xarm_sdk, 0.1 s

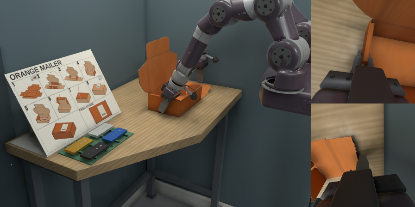R 538 -280 39, 1 -7 -100, 0 -100 7, 0. L 538 121 22, 44 0 -90, 1 -100 0, 13. Base. Camera -79 1246 582, 46 -80 -39, -86 -51 1
right.set_servo_cartesian([537.7, -279.9, 38.9, 175.9, -0.3, 0.0])
right.set_gripper_position(0)
left.set_servo_cartesian([537.8, 121.0, 21.7, -179.9, -26.1, 0.2])
left.set_gripper_position(121)
base.move(0.0, 0.0, 0.0)

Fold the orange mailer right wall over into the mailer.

right.set_servo_cartesian([538.9, -279.8, 25.7, 180.1, -0.7, -0.1])
right.set_gripper_position(2)
left.set_servo_cartesian([539.5, 120.2, 16.0, -180.0, -27.0, 0.6])
left.set_gripper_position(36)
base.move(-0.1, 0.0, 0.0)
